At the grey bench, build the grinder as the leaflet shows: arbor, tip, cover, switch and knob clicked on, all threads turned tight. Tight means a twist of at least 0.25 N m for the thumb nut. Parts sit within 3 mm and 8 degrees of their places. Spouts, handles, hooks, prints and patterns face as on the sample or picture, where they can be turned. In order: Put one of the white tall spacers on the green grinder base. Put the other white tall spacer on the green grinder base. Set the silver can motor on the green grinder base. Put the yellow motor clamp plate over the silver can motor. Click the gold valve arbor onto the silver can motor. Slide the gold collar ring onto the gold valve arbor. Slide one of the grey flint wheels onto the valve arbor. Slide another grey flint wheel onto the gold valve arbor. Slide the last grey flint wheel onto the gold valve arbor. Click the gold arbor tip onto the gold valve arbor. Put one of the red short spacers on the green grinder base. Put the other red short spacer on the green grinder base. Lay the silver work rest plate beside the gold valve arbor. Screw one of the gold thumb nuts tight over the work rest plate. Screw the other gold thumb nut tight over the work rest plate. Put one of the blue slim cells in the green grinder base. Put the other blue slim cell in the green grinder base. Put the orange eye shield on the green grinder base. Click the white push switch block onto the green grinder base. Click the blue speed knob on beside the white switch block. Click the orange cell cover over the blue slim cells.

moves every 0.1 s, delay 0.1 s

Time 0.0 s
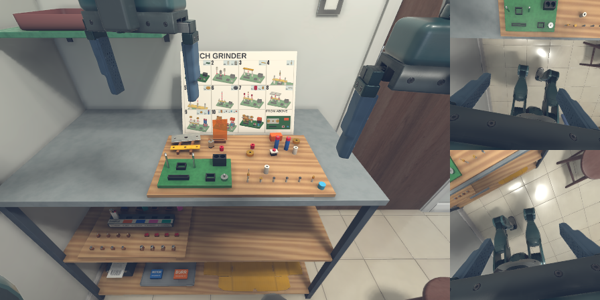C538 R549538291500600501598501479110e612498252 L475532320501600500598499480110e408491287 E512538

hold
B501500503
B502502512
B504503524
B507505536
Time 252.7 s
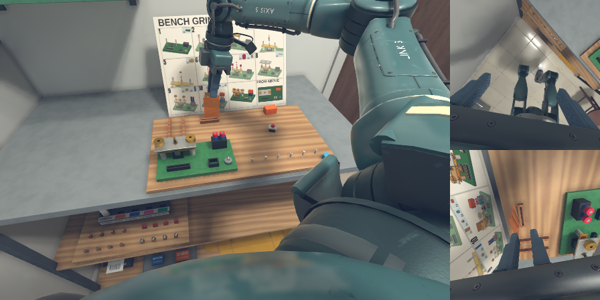C546 R490581385487599497529501404019e558524342 L410529264501600501576499565110e395488191 E460546

R498505507502500492500
R500504504501500496500
R500504501
hold
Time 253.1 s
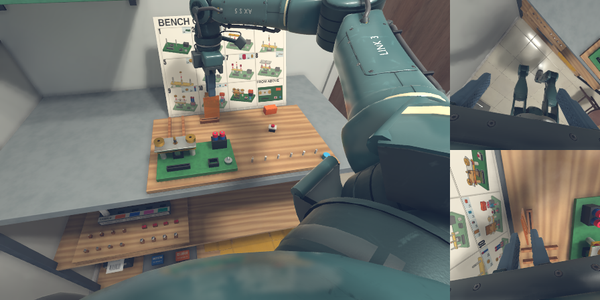C546 R489583388500600500529500404019e550523343 L410529264501600500576499565110e395488191 E460546

hold
hold
R502503501
R504506501
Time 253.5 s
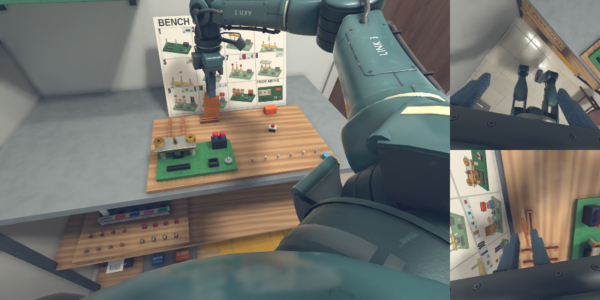C546 R489584389500600501529501404019e550523343 L410529264501600501576499565110e395488191 E460546

R503509501500501500500
R501510500
R500511499
R500511499
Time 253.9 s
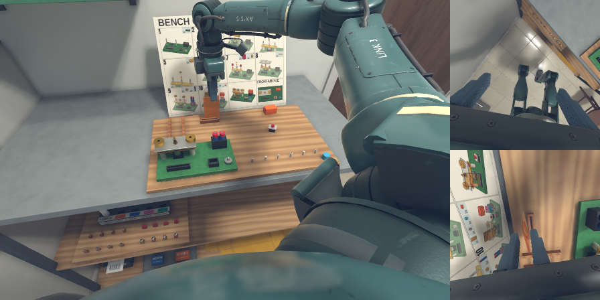C546 R491588389500600501529501404019e551525343 L410529264501600501576499565110e395488191 E460546

R500508500
R500504500
hold
hold
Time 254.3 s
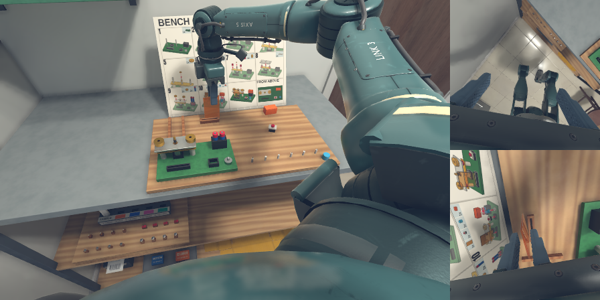C546 R491590389500600501529501404019e551526344 L410529264501600501576499565110e395488191 E460546

R500500500500500500481
hold
hold
hold
hold
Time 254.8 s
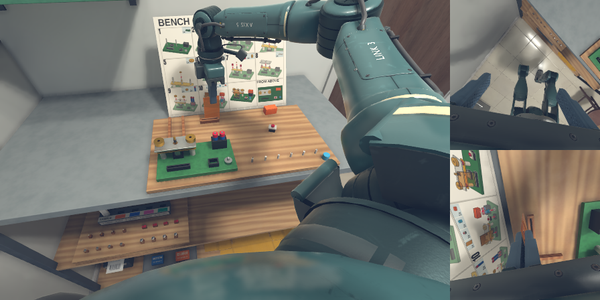C546 R491590389500600501529501404003e551526344 L410529264501600501576499565110e395488191 E460546

hold
R500497500
R500493501
R500489501
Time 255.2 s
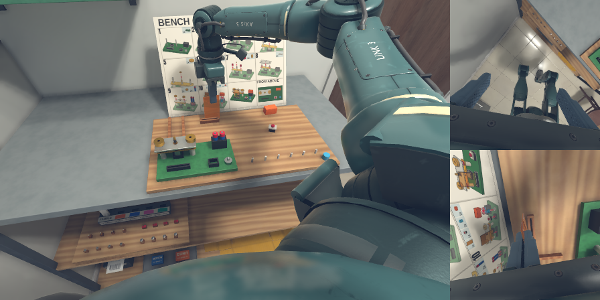C546 R491590389500600501529501404002e551526344 L410529264501600500576499565110e395488191 E460546

R499486499
R497482493
R495478486500501500500
R492475475
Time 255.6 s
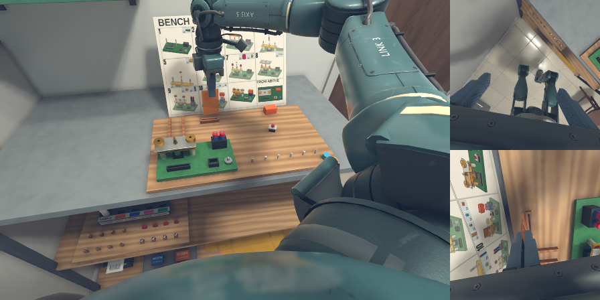C546 R490583387500600501528501404002e551524343 L410529264501600500576499565110e395488191 E460546

R489473465500502500500
R487475459500502500500e505484495
R486477457499502500500
R485481455499502500500
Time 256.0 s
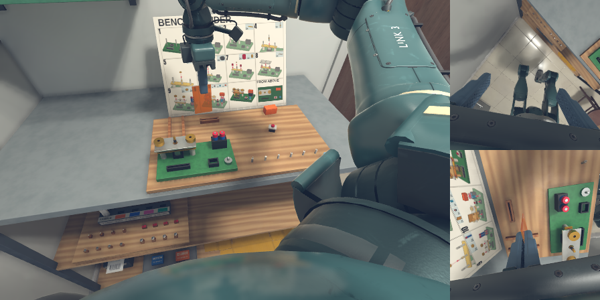C546 R485572372500600501526501403002e554518341 L410529264501600500576499565110e395488191 E460546

R484484454499503500500
R484488453
R484493452500502500500
R484503452500502500500e488490498
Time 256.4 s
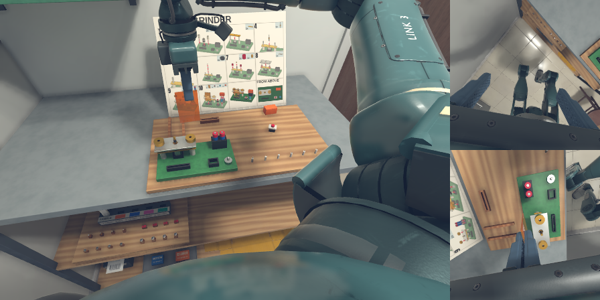C546 R478566352500600501522501403002e553513340 L410529264501600500576499565110e395488191 E460546

R485513455499502500500
R488525465499502500500
R491534475499502500500
R496532486499502500500
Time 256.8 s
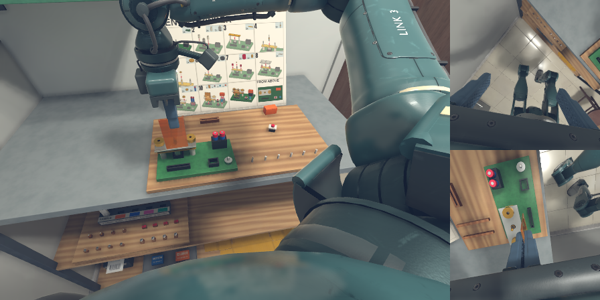C546 R472573334500600501519501402002e547511340 L410529264501600500576499565110e395488191 E460546

R498524494
R499513499
R500506501
R500503501
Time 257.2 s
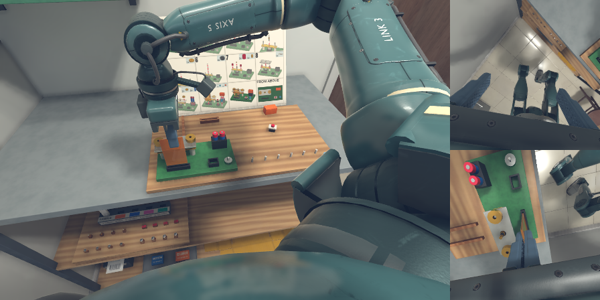C546 R471582332500600500518500402002e544515341 L410529264501600500576499565110e395488191 E460546

R500502500
hold
hold
R501502500
R501505500
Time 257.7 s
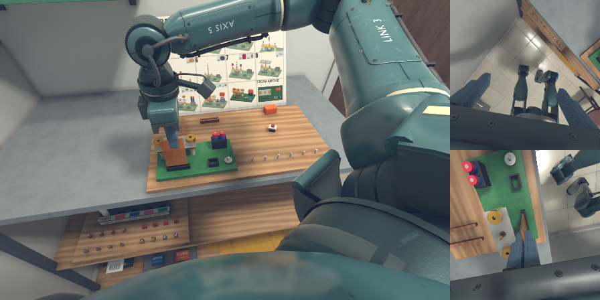C546 R471583332500600500518500402002e545515342 L410529264501600501576499565110e395488191 E460546

R501505500
R501503500
hold
hold
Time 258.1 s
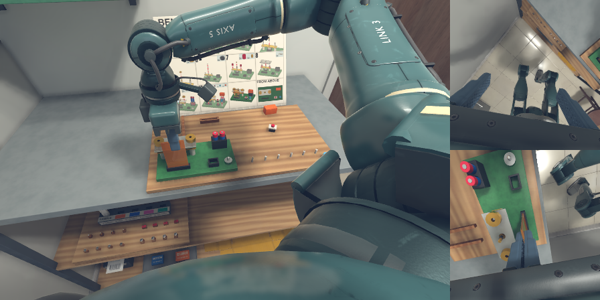C546 R471584332500600500518500402002e545516342 L410529264501600501576499565110e395488191 E460546

hold
R500504500
R500507500
R500507499
R500504500500500500510
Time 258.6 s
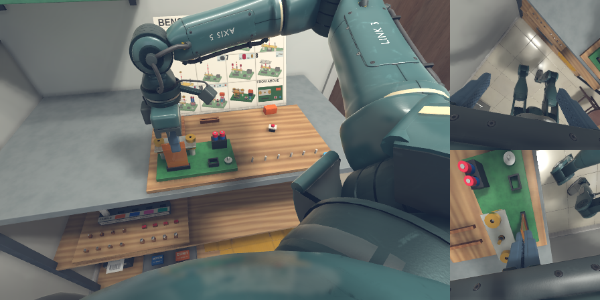C546 R471586332500600500518500402002e545517342 L410529264501600501576499565110e395488191 E460546

R500501500500500500506
hold
hold
hold
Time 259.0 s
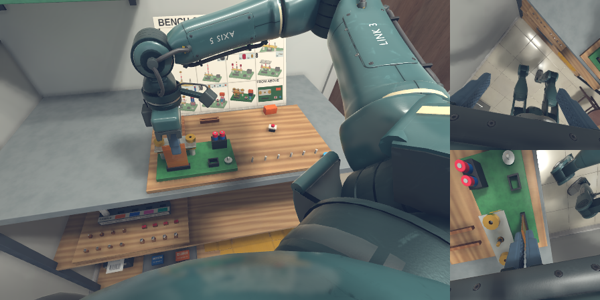C546 R471587332500600500518500402005e544517342 L410529264501600500576499565110e395488191 E460546

hold
hold
hold
hold
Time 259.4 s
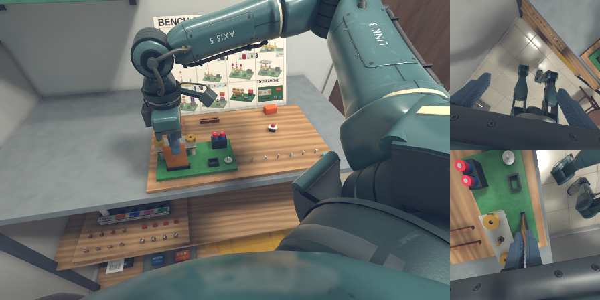C546 R471587332500600500518500402005e544517342 L410529264501600501576499565110e395488191 E460546

hold
hold
R500497500
R500493500e500493498
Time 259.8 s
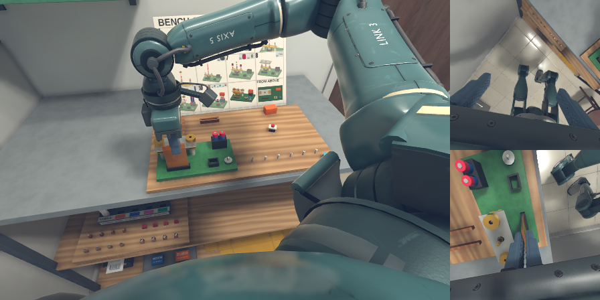C546 R471587332500600500518500402005e544517342 L410529264501600500576499565110e395488191 E460546

R500488500
R499485500501500500519
R500489500
R500494500
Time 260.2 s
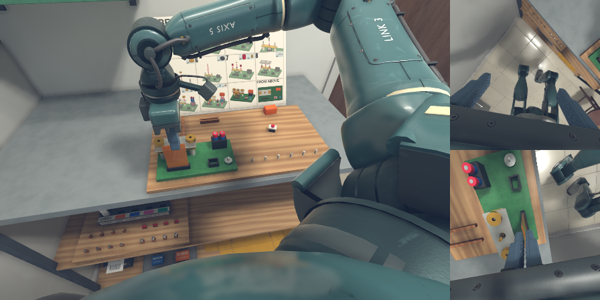C546 R471583332500600501518501402005e545515341 L410529264501600501576499565110e395488191 E460546

hold
hold
hold
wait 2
R504497503500501500500
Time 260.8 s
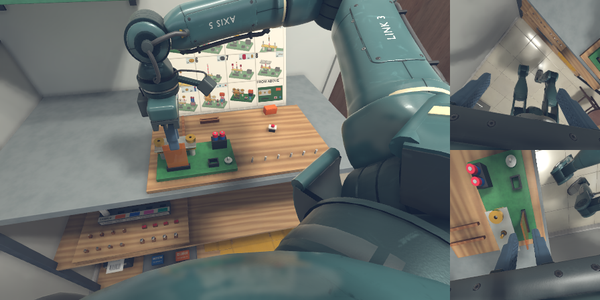C546 R471581332500600501518501402024e545514341 L410529264501600500576499565110e395488191 E460546

R511494507500502500506
R522494514500504500500
R533497520500506500500
R540500525500507500500
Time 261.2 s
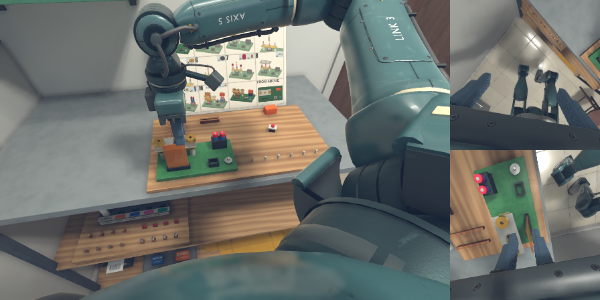C546 R476579335500600501515501401024e551515341 L410529264501600501576499565110e395488191 E460546

R543502527500507500500
R543503527500507500500e542514489
R544505527500508500500e540515487
R543507528500508500500e537517486
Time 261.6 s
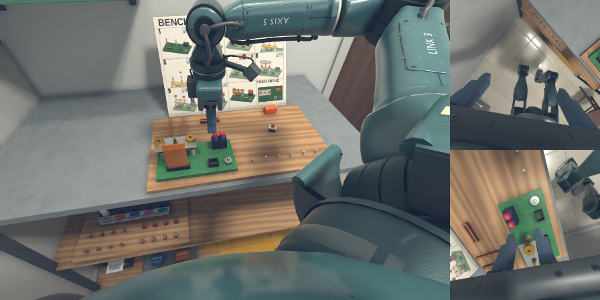C546 R494580346500600501504501400030e569521337 L410529264501600501576499565110e395488191 E460546

R543509528500507499500
R543510527500507499500
R543511527500508500500
R542514527500508500500
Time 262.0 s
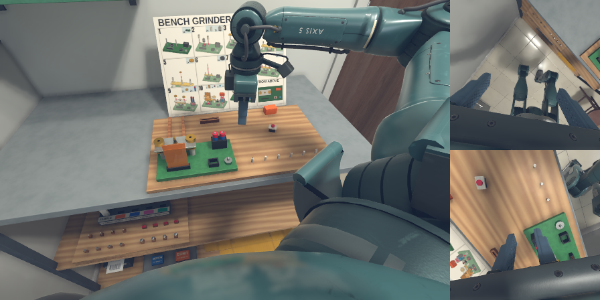C546 R514583358500600500493500400030e584529331 L410529264501600501576499565110e395488191 E460546

R541517526500507499500
R538521524501507499500
R533524521501507500500
R522524514500506500500
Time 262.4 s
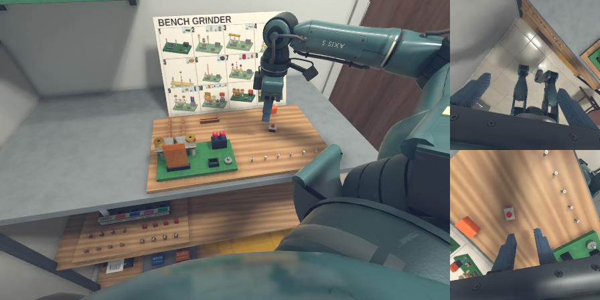C546 R532591369500600500482500402030e593536325 L410529264501600501576499565110e395488191 E460546

R511520507500504500500
R504512503
R501506501
hold
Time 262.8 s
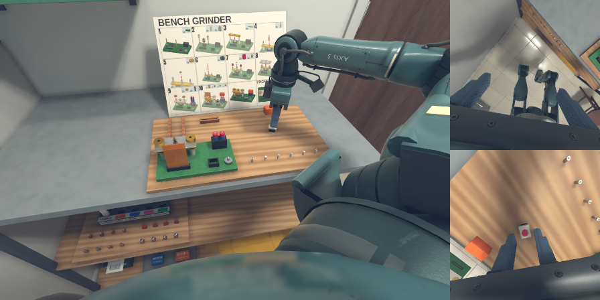C546 R538599373500600500475500403030e595538323 L410529264501600501576499565110e395488191 E460546

hold
hold
R499504500
R500508500
R500509499
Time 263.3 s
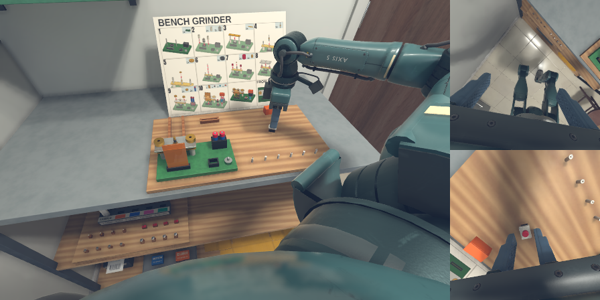C546 R538600373500600500476500403030e594538324 L410529264501600501576499565110e395488191 E460546

R500508499
R500506500
R500504501
hold
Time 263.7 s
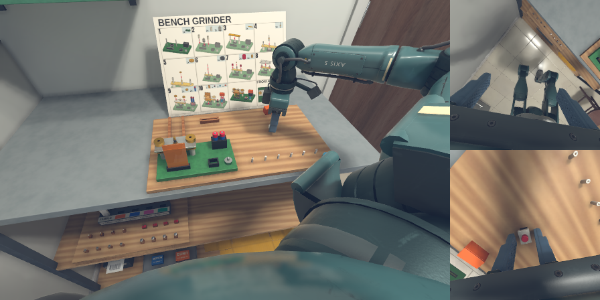C546 R538604373500600500476500403030e594538324 L410529264501600501576499565110e395488191 E460546

hold
R500500499500500500470
hold
R500500500
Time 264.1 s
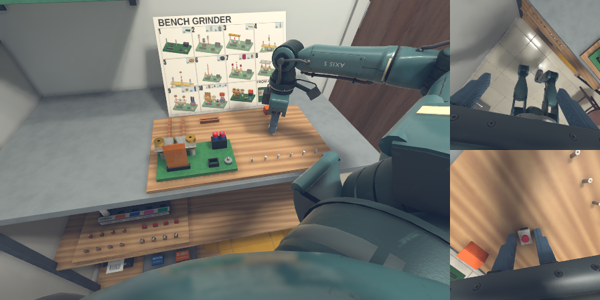C546 R538604373500600500476500403028e594538324 L410529264501600500576499565110e395488191 E460546

hold
hold
hold
hold
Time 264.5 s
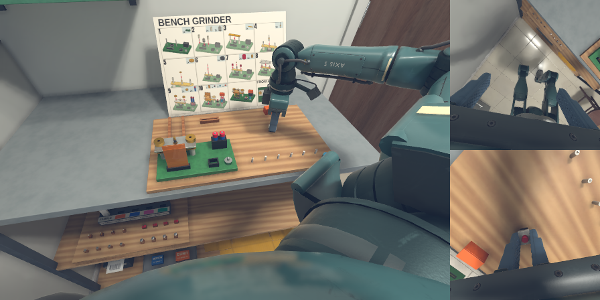C546 R538604373500600500476500403017e594538324 L410529264501600500576499565110e395488191 E460546

hold
hold
hold
hold
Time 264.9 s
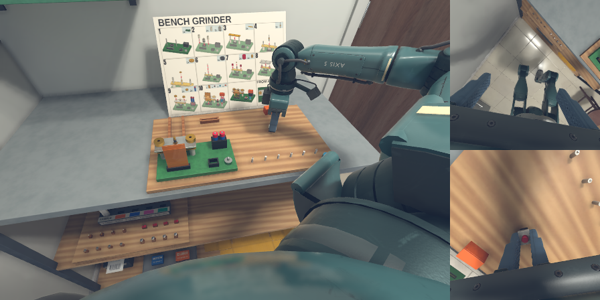C546 R538604373500600500476500403017e594538324 L410529264501600501576499565110e395488191 E460546

R500495500
R499490500
R496485497500498500500
R491481492500496500500
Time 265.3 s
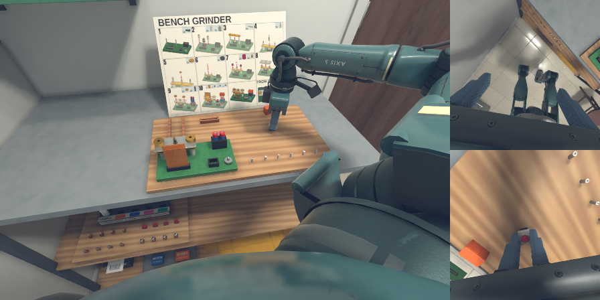C546 R538602373500600500476500403017e594538324 L410529264501600500576499565110e395488191 E460546

R481478483500493500500
R471478476500492500500
R464482470500491499500
R462486468500490500500
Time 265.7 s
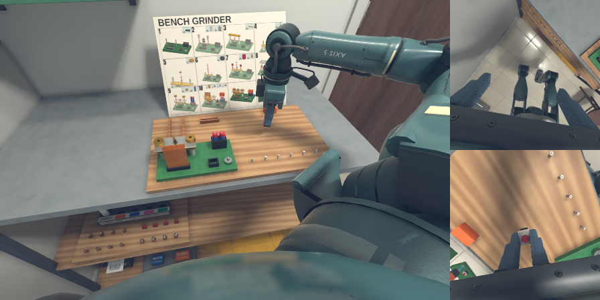C546 R530593367500600501485501401017e593537325 L410529264501600500576499565110e395488191 E460546

R460490467500490500500
R460494466499490500500e477485516
R460498466499490500500e475482516
R461500467500491501500e470484516
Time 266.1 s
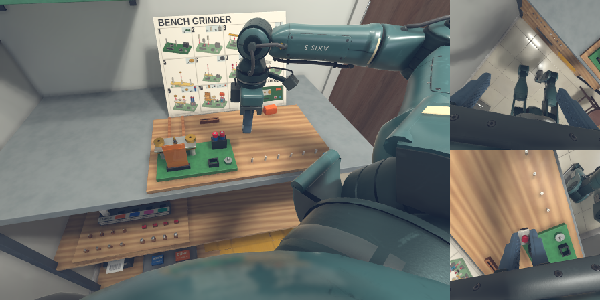C546 R512589352501600501500501400017e585532331 L410529264501600500576499565110e395488191 E460546

R462506468500491501500e467488516
R465511471500491501500e465491515
R475514480499493501500e474495510
R486515489499496501500
